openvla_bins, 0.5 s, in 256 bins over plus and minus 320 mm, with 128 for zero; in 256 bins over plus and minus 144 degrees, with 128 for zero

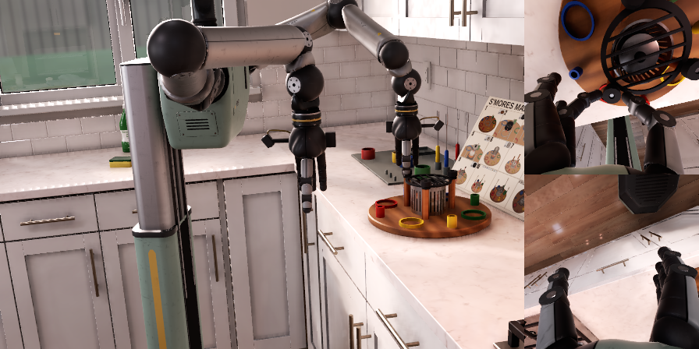R 100 41 1310, 6 96 26, 15 -26 95, 126, tips 0 -75 145, 23 74 147, 0 74 147, -23 74 147. L 393 -17 1699, 7 96 26, -23 27 -94, 28, tips 0 24 144, 23 -78 144, 0 -21 146, -23 -78 145. Base. Camera 573, -7 -96 -26

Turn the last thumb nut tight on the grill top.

128 128 128 128 128 128 255 128 128 128 128 128 128 128 128 128 128 128 128 128 128 128 124 76 114 63 128 128 128 128 120 123 128 128 128 128 121 124 128 128 128
